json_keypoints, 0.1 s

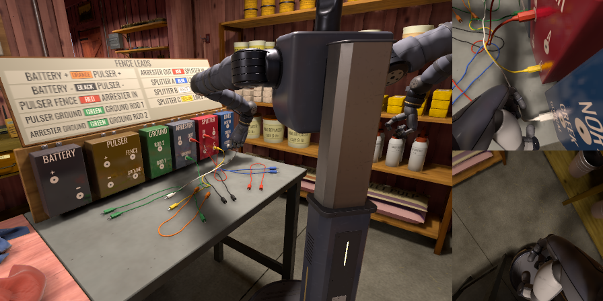R 237 -439 181, 39 61 -69, -30 -62 -72, 9, tips 17 30 106, 18 64 107, 6 44 74, -10 40 65, -21 39 59. L 579 178 71, 62 -2 -79, 64 -56 52, 19, tips 17 -23 108, 17 -71 108, 6 -44 72, -10 -41 63, -22 -40 57. Base. Camera -708 420 471, 94 -14 -31, -16 -99 -2
{"right": {"points": [190.7, -512.1, 263.8, 241.4, -429.6, 191.4, 232.7, -447.6, 170.6], "thumb": [17.4, 30.0, 105.8], "index": [17.7, 64.2, 107.1], "middle": [6.4, 43.6, 73.9], "ring": [-10.0, 40.3, 65.3], "little": [-21.4, 39.3, 59.1]}, "left": {"points": [505.1, 180.2, 165.2, 591.8, 167.0, 81.0, 566.7, 189.0, 60.7], "thumb": [16.9, -23.2, 107.5], "index": [16.7, -71.0, 107.6], "middle": [6.0, -43.6, 71.8], "ring": [-9.9, -40.8, 62.8], "little": [-21.9, -39.6, 57.3]}, "base": [0.0, 0.0, 0.000]}

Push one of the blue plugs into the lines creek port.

{"right": {"points": [185.0, -479.5, 266.2, 245.0, -413.2, 184.7, 229.0, -430.6, 164.7], "thumb": [17.3, 28.6, 106.5], "index": [17.0, 65.7, 107.7], "middle": [6.4, 43.7, 74.6], "ring": [-10.0, 40.4, 65.8], "little": [-21.1, 39.5, 59.6]}, "left": {"points": [462.4, 190.1, 200.3, 544.7, 151.0, 120.0, 526.8, 175.9, 98.4], "thumb": [17.2, -23.5, 106.3], "index": [16.8, -69.0, 107.6], "middle": [6.6, -43.7, 74.7], "ring": [-9.9, -40.7, 64.4], "little": [-21.3, -39.5, 58.6]}, "base": [-0.1, 0.0, 0.000]}
